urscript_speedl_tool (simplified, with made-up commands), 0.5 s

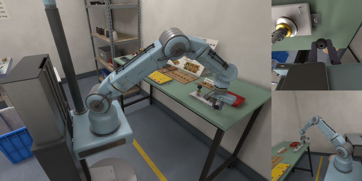R 416 493 636, 0 100 0, 66 0 -75, 24. Base. Camera 1386, -2 52 86, 100 3 0

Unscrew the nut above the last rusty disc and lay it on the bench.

speedl(in_tool([-0.001, 0.001, 0.050, 0.01, 0.00, 0.27]), a=5)
rq_move(135)
set_base([0.000, 0.000, 0.000])
